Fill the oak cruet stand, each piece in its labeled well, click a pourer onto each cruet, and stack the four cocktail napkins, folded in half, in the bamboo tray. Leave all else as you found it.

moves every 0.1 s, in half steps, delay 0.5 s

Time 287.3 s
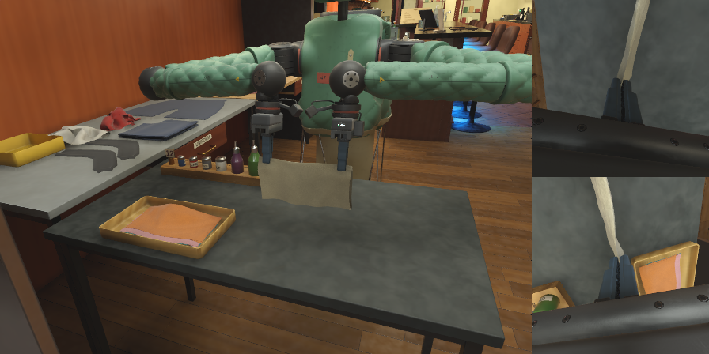C524 R495586473493598481465480408002e404542566 L542586455493598482535520591002e671539468

R429496487493500503500 L429496487493500503500
R429494487e485502528 L427496486e422502492
R427494486496500501500e488498526 L427496486495500503500e424498492
R429496487493500503500 L429496487493500503500
R429498487 L429496487493502503500
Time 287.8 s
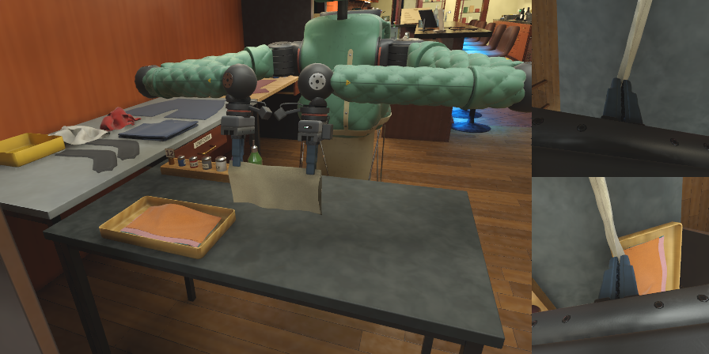C524 R475587470491597477465476410002e398542577 L522587451492597478535524591002e653540464

R429496487495500503500 L429496487493502503500
R429494487493500503500 L431498487
R429494487 L429496487496500501500
R429494487496502501500 L430494485493500503500
R429496487494502501500e496502512 L430496485493500503500e420502507
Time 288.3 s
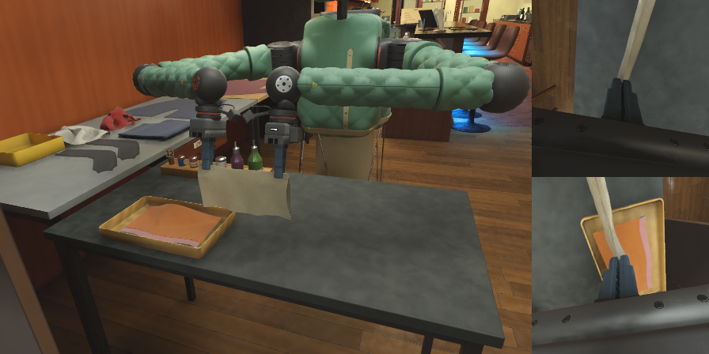C524 R456587466489596473465471411002e393542587 L503587448490596473534528589002e634539462

R429496487493500503500e496500512 L429498487493500503500e421500510
R431496487493500503500 L429496487493500503500
R429494487495500503500 L429496487493500503500
R429496487495500503500 L431496487
R429496487493500503500 L429494487495500503500
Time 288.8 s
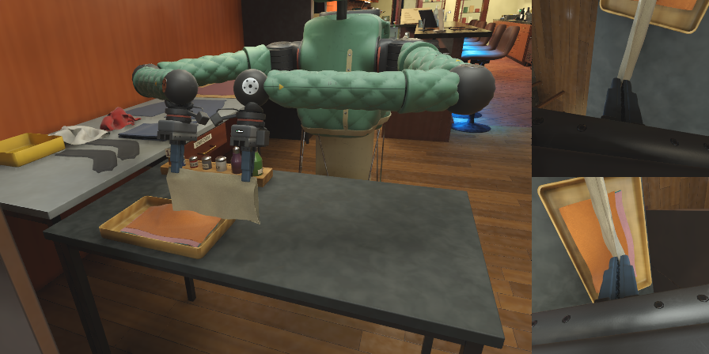C524 R436587463488594469465467412002e390543594 L483587444488595470535533588002e616540463

R429496487 L429494487493500503500
R431496487496500501500 L431496487493500503500e419500526
R433498487495500503500e503504494 L433500487493500503500
R441504489493502503500e503504494 L441504489e427512527
R465514492 L464516494496500501500
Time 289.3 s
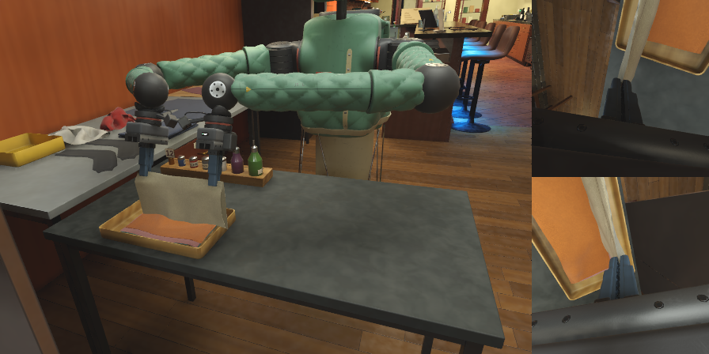C524 R418587459486593466466463414002e388542600 L465587440487593466534537587002e597539466

R488528498 L488530498
R500522498 L500522498
R502518500 L502518500
R502512502 L502514502
R500508502 L500506502
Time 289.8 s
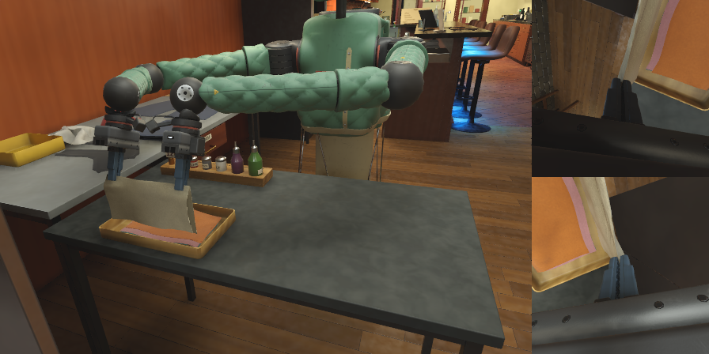C524 R398587455485591461466458416002e387542602 L445587436485591462533541585002e580537472

L502502502
hold
hold
hold
hold
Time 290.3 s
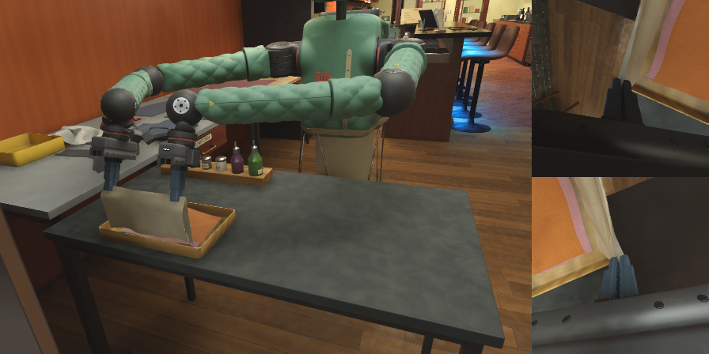C524 R396594455484591461466458416002e388545603 L443594436485591461533542584002e577541473

hold
R504496503 L504496503
R506496503 L506496501
hold
R504494501
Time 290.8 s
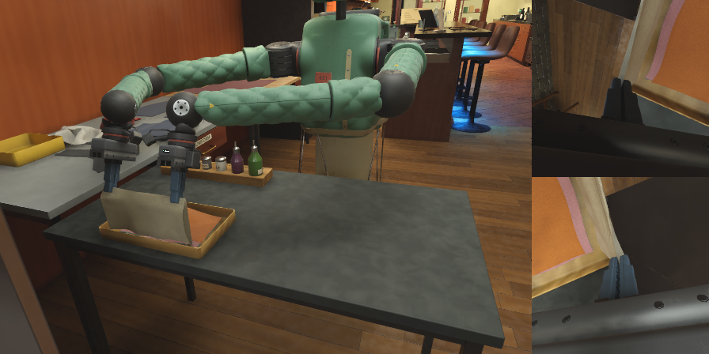C524 R395595455484591461466458416002e388546603 L442595436485591461533542584002e577542473

hold
hold
R503500505 L503498505
R505502507498498502500 L505500509498500502500
R507504509496498501500 L506504511495502503500
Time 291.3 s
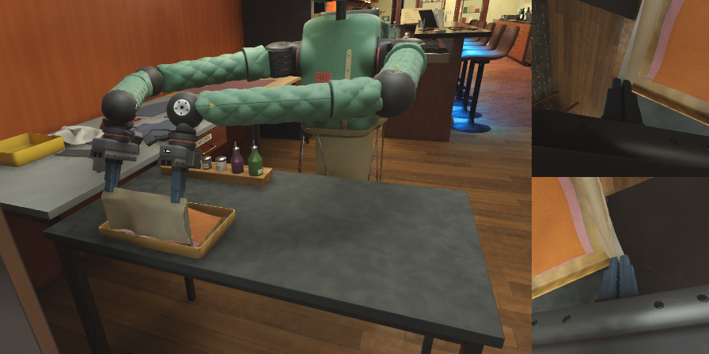C524 R396595455484591461466458416002e388546603 L443595436485591461533542584002e578542473

R508506513496500501500 L508508515495502503500
R507510517493500503500 L509510518493500503500
R509512520491500505500 L511512520493500503500
R509512520491500503500 L511514522493500503500
R511512522491500503500 L509514522491500503500
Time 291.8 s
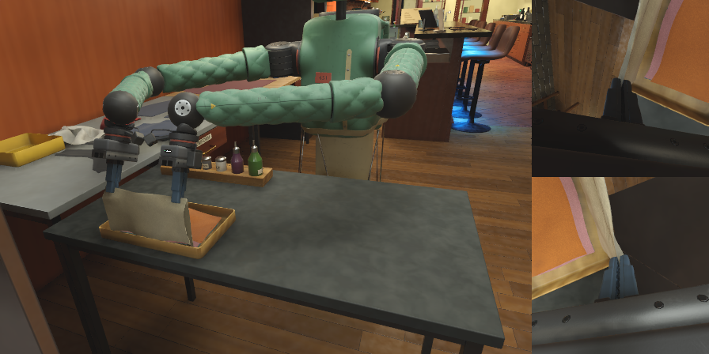C524 R396595456484590460467457416002e387546603 L443595437484590460533543584002e578542473

R511512522491500503500 L509512522491500503500e500508502
R511512522493500503500 L511512522491500503500
R511510522493500503500 L511510520493500503500
R511512522493500503500 L511512522493500503500
R511512522493500503500 L511512522493500503500
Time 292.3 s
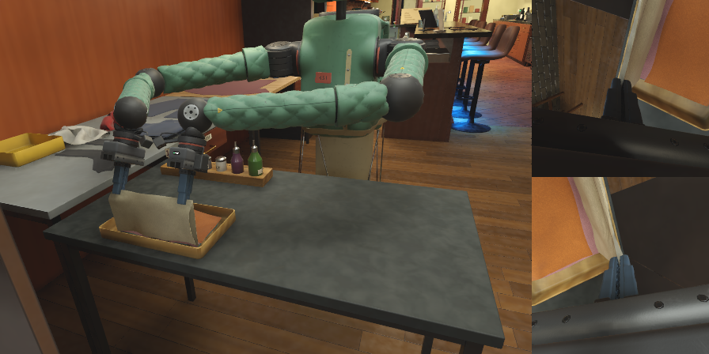C524 R398599460482587454468451419002e386548609 L445599441482587455532549581002e582544471

R511510522493500503500 L511512522493500503500
R511510522493500503500 L511512522493500503500
R511512522493500503500e497504516 L511512522493500503500
R509512520493500503500 L509512522493500503500
R509512520493500503500 L509512520493500503500
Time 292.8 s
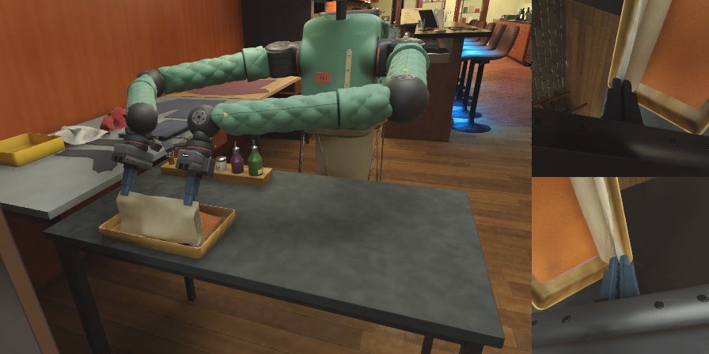C524 R400603466480583449469445422002e385550617 L447603447479583449531555577002e585545470

R509514520492500501500 L511514520493500503500
R509514522491500503500 L511514520491500503500
R509514522493500503500 L511514522491500503500
R509512520493500503500 L509514522493500503500
R511512520493500503500 L509514520493500503500e489510504
